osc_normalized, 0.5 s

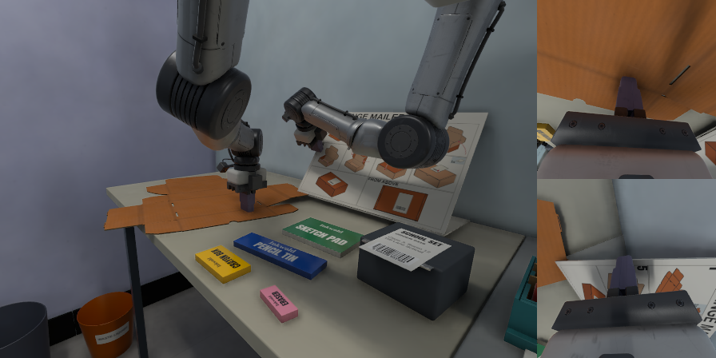R 451 -357 157, 15 -66 -73, -3 -74 67, 0. L 468 -81 15, 0 1 -100, -9 -100 -1, 0. Base. Camera -85 368 260, 70 -67 -23, -69 -72 1

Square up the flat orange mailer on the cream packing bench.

[0.000, 0.000, 0.000, 0.000, 0.000, 0.000, 1.00, 0.000, 0.000, 0.000, 0.000, 0.000, 0.000, 1.00, 0.000, 0.000, 0.000]
